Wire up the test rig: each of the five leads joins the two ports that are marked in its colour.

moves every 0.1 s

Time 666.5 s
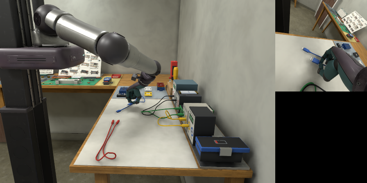C517 R493587489497600496426500567000t517538606i519552608m507544566r490542559l478540553e480509400

R497492492500498500500t502509496m500501498r500501498l500501499
R494485484500494500500t502509495i502491494r500501498l500501499
R492478475500490500500t501510495m500500498l500501499
R492475468500486501500t500507497i499493496
R495476460500481501500t501504498i501495498m500500499r500500499l500500499e492484484
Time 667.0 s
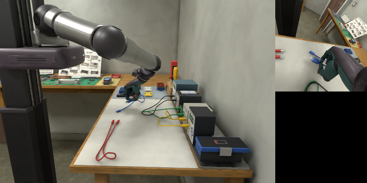C517 R491580480497600496418500557000t517538606i519552608m507545563r490543557l478542552e478504396

R498480454500476501500t501505498i501495497
R502485450500472502500t501506497i501494496
R504489449500470502500t501507496i501493495
R506493449499468502500t501504498i501495497m500500501l501500501
R507496450499467502500t501505498m500499502r500500502l501499502e501486498
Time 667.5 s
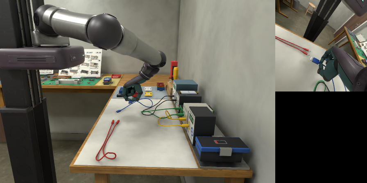C517 R492574459497600495402498518000t517538606i519552608m507545564r490543556l478541551e476497391

R508497452499466502500m500499503r500499503
R508497453499466502500m500499503r500499503l501499502e504477501
R508497454499466502500m500500503r500499502l500500502e506468503
R508498454499466502500l500500502e505466502
R509498455498466501500e504464504
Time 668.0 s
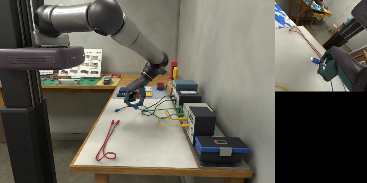C517 R496574438497600494405495468000t517538607i519552608m507544568r490541560l478540555e477486390

R509497455498465501500e501465502
R511498455498465501500e499470501
R514498455498466501500e495477497
R518499455498467501500
R522500457498467501500
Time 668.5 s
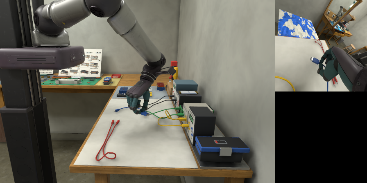C517 R503573418500600491434493426000t517538607i519552608m507544568r490541560l478540555e475474390

R528502460498468501500
R533503464499469500500
R537506470499472500500
R538509475499475500500
R536515482499480500500
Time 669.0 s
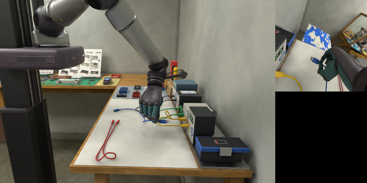C517 R516575405503599490468491406000t517538607i519552608m507544568r490541560l478540555e474469390

R532519488499484499500e508513506
R528521493499487499500e508519505
R524519497499490499500e509518507
R521513499
R518507500
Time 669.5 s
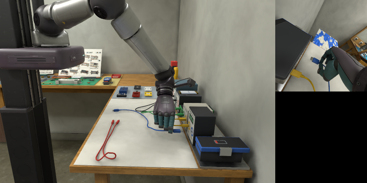C517 R529583401505599489486490401000t517538607i519552608m507544568r490541560l478540555e478475393

R511502500
hold
hold
R499499500
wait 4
R499499501
hold
hold
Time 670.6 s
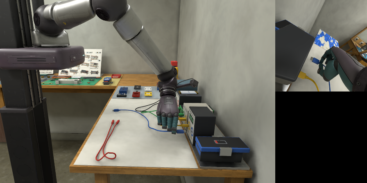C517 R532584402505599489486490401000t517538607i519552608m507544568r490541560l478540555e479476394

R504500501501498502500
R509500502502497503500
R511500502502497503500
R510499501
R508499500
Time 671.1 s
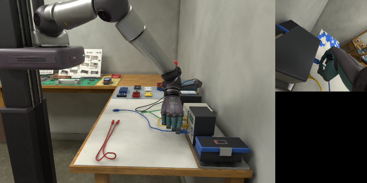C517 R535584402502600491490492401000t517538607i519552608m507544568r490541560l478540555e480477395

R506499500
R505499500
R504499500
R504498500
R503498500
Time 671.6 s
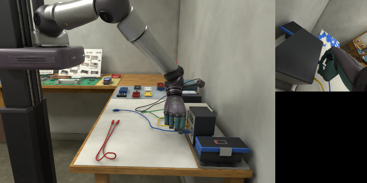C517 R538584402502600491490492401000t517538607i519552608m507544568r490541560l478540555e481478396

R503499500
R502499500
hold
Rt502506497i502494496m500500499l501500499
hold
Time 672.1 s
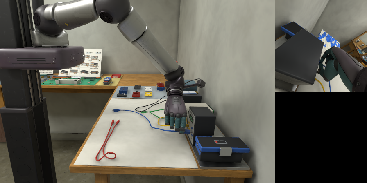C517 R538584402502600491490492401000t517538607i520552608m507544567r490541560l479540555e481478396

Rt502508496i501492495m500500498r500501499
R502499500r500501498l500501499
R504498500
R505498499t503509495i502491494m500501498r499501498l500501498
R507498499t503510494i502490493
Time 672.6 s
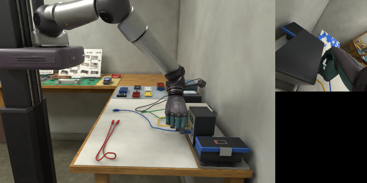C517 R539584402502600491490492401000t516538606i519552608m507545565r490543558l478542553e482478397

R508498499
R509498500
R508498500m500500499r500500499l500500499
hold
hold
R501498500
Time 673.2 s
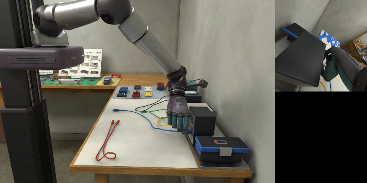C517 R540584402502600491489492401000t515538606i520552608m507545563r490542556l478542551e482479397

R498499500t503510495i501490494r500501499
Rt503506496i501494495m500500502r500500501l500499501
Rt502500498i499502498m499499507r500497504l501497503
Rt501495500i498508499m499500508r500498508l501498507
Rt501494501i498509500r500499507
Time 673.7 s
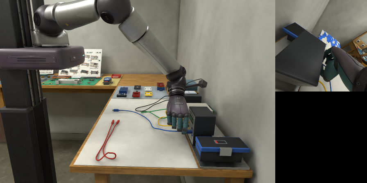C517 R540584402502600491490492401000t517537605i519555607m506544569r490540561l479539555e482478397

Ri498507501m500500502l500500504
Ri499502501m500500502r500500502
Rt501500500r500500502l500500501
Rt500501500m500500502
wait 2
R498490501t500496500i500503500m500499501
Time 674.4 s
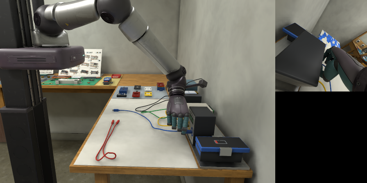C517 R540584402502600491490492401005t518533607i518562608m506544573r490541566l478539559e482478397

R497480502500501500500
R491472503500504500500
R483471504500509500500
R473475507499515500500e493486494
R466481512499520500500t500502500i500499500e495493495
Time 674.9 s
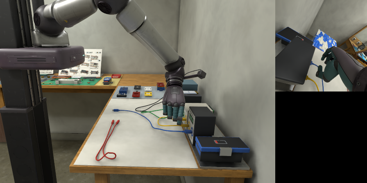C517 R535574403502600491481491402010t518529607i518565608m506543574r490541566l478539559e480471395

R464488521499524501500t500503499i500496499m500500499r500500499l501500500e500500500
R466492530499528501500t500503500i500497500m500501500r500499500e505507505
R470496536499531501500t500503498i500497498m500500499r500500499
R474498539499533501500t500501500i500499500m500500501r500500501e513510515
R477499538499534501500t500501499i500497499m500500499r500500499e515506519
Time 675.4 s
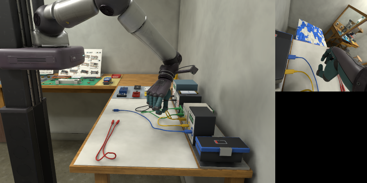C517 R521570415497599489443490419004t518533605i518561607m506543574r490540566l479539559e481473397

R480499538499535502500t500504498i501494497m500500497r500500497l500500498e512510515
R481500537499535502500t500499500i500501500m500500501r500500501l500500501e508517509
R482500536499535502500t500498501r500500501l500500501e505522504
R482501534499535501500t500497502
R483500533499535501500
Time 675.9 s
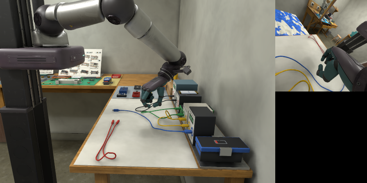C517 R513570431490599491410487458004t518533606i518561607m506543574r490540566l479539560e485479401

R483500533500535501500
R483500533500535502500
R484500532500535502500
R484500532500535502500
R483500532501535502500
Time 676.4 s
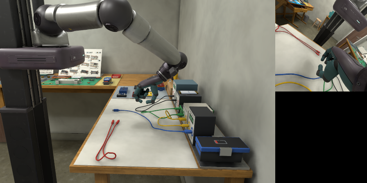C517 R506571446485599496402485509005t518532606i518562607m506543575r490540566l479539560e483484398

R483499532501535501500e483511479
R483499532501536501500e481510477
R483500533501536501500
R483500533501535501500
R482499534501535501500
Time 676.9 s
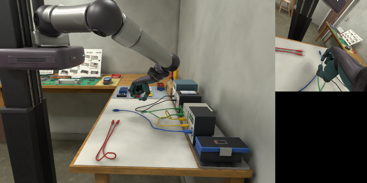C517 R499571460483598506420483558005t518532606i518562607m506543575r490540566l479539560e475487389

R481501534502534501500
R480503535502534501500
R478505535502533501500
R477508535501532500500
R476513532501530500500
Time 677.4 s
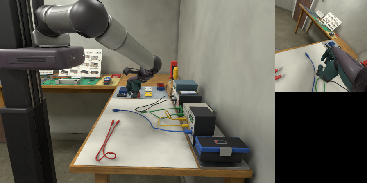C517 R490572476486598515459481589005t518532606i518562607m506543575r490540566l479539560e467488381

R476518528501527500500
R477524519502523499500
R479527511502519499500
R482528504501514499500
R485526501501511500500
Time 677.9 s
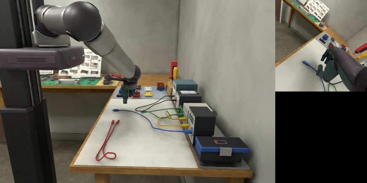C517 R482583484492598520490479597005t518532606i518562607m506543575r490540566l479539560e463491378

R488522500
R490518500500503500500
R494511500
hold
hold
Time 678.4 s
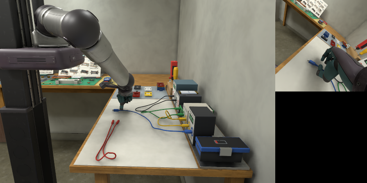C517 R478590484493598521496479598005t518532606i518562607m506543575r490540566l479539560e462495378

R499500499
hold
hold
R497504500500500499500
R496507499
R496510499500501499500
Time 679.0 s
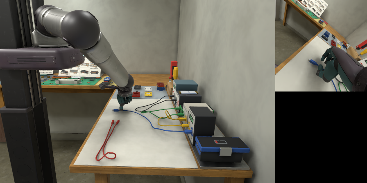C517 R478591484494598521496479598005t518532606i518562607m506543575r490540566l479539560e462496378

R497511499
R497510500
R498508500
hold
R499503500
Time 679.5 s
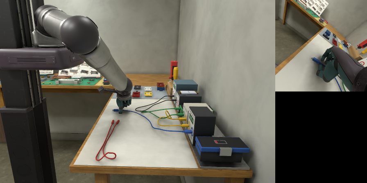C517 R477595483495598521497479598005t518532606i518562607m506543575r490540566l479539560e461499378

hold
hold
Rt500505500i500496500
hold
Ri501495500
Ri501495500
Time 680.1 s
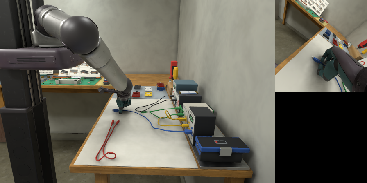C517 R477595483495598520497479598000t518536607i518558608m506543574r490540566l479539560e461499378

Ri501495500
Rt500502500i500495500
Rt500503500i499500500
Rt500502498i500497498m500500499
Rt501506496i502493496m500500497r500500497l500500497
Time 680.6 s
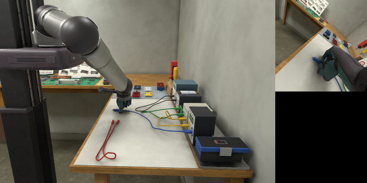C517 R477595483495598521496479598000t518538607i519554608m506543574r490540566l479539560e461499378

Rt501509495i502490495l501500497
R499499500m500500497r500500497
R499497500m500500497r500500497l501501498
R499494500i500491495m500500497l501500498
R499489500t501507497i500493496m500500497r500500497l500500498
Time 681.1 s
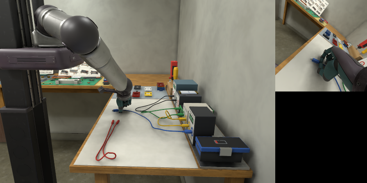C517 R477595483495598521497479598000t518538606i521552608m506543569r490540561l479540555e461499378

R499485500t500504498i499496498m500500497r500500497l500500498
R499480500m500501498r500501499l500501499
R499479500
R499484501m500500501l500500501
R499491500
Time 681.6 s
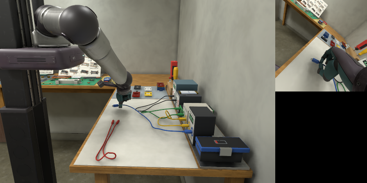C517 R477587483495598521497479598000t517538606i519552608m506544567r490541560l479540554e461492377

hold
R499499500
hold
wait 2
R501491496498497500500i501495497m500500501r500500501l500500501
R504482491497493500500
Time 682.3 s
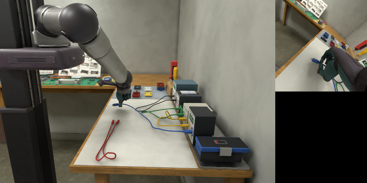C517 R477586483494598520496480598000t517538606i519552608m506543568r490541560l478540555e461491377

R508475485495489500500
R511474480493486499500
R514477472491481498500
R516482466489477498500
R518488462487474497500
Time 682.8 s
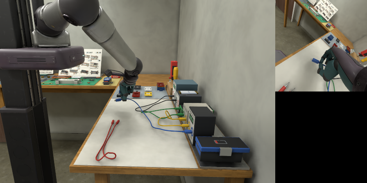C517 R482576473493599508473491596000t517538606i519552608m506543568r490541561l478540555e463479378

R518493461486472495500
R517496462486470494500
R516498463487470492500
R515499465487470491500e513481515
R514500465488469490500e511483514
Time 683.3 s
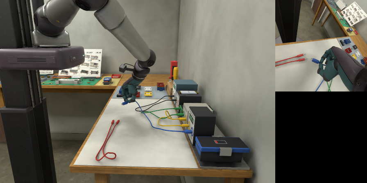C517 R490575455504599487435513575000t517538606i519552608m506543568r490541561l478540555e468470384

R514501466489469488500e507483511
R513501467490469487500e503482508
R513501467491469486500
R512500468493469486500
R512500468494469485500
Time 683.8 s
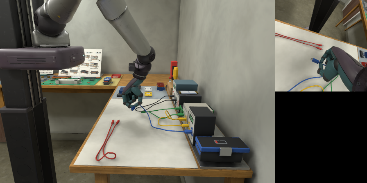C517 R498575441531593481413536535000t517538606i519552608m506543568r490541561l478540555e469462387

R512500468496469485500
R512501468497469484500
R512501468499469484500
R512501468501469484500
R512500468502469485500
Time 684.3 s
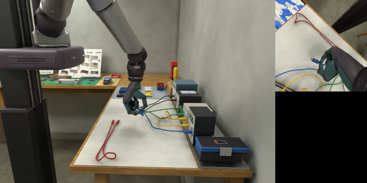C517 R505575427557582500418557493000t517538606i519552608m506543568r490541561l478540555e461456382

R512500467504469485500e460498475
R513500467505469485500
R513501466507469485500
R514501466508469486500
R514501466509470488500e450526473
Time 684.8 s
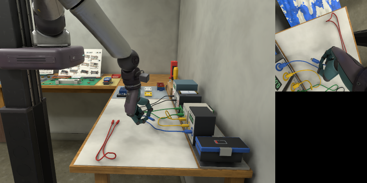C517 R511575414565567536443574466000t517538606i519552608m506543568r490541561l478540555e443457372

R514500467509471489500e444547471
R514500466510472490500e438567472
R515500464511471490500e447576480
R517501461513470491500e467572490
R519502461513470492500e490562499
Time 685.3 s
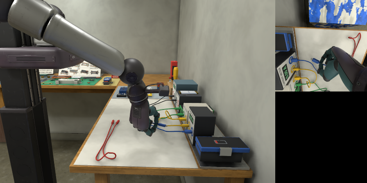C517 R517575400551550570470587460000t517538606i519552608m506543568r490541561l478540555e421482362

R520505462513472494500
R521505464512475495500
R522511471510479496500
R522515478509482497500
R522518487507486498500
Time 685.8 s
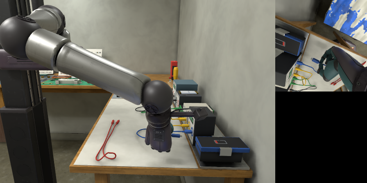C517 R526578386524532591489595469000t517538606i519552608m506543568r490541561l478540555e433502366

R521518494505489499500
R520513498503493500500
R518507500
R513502500
hold
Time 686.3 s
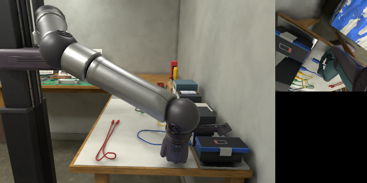C517 R534583384514527595493596474000t517538606i519552608m506543568r490541561l478540555e449509374

hold
hold
R503499500500499499500
R505499500500497499500
R506499501
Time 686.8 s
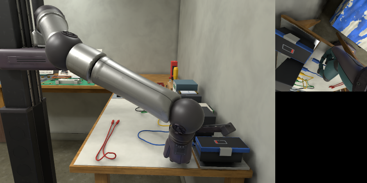C517 R536583384513527595494596473000t517538606i519552608m506543568r490541561l478540555e452509375

R505499501
R504499501
R504499501
R504499501
R505498501
